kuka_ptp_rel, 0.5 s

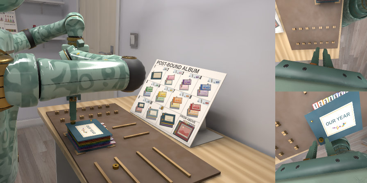R joints 102 2 -89 110 -127 111 85, 356 60 88, 0 0 -100, -23 -97 0, 27. L joints 115 60 -79 120 -123 131 -92, 436 262 209, 1 0 -100, -95 30 -1, 13. Torso joints 219. Camera 111 -741 401, 53 81 -25, 84 -54 5

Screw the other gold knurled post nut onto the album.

R: PTP_REL {A1 4.41, A2 3.50, A3 -3.28, A4 3.17, A5 5.94, A6 -6.27, A7 -32.26}
L: PTP_REL {A1 -0.03, A2 -0.04, A3 -0.03, A4 -0.09, A5 -0.03, A6 -0.02, A7 -0.04}
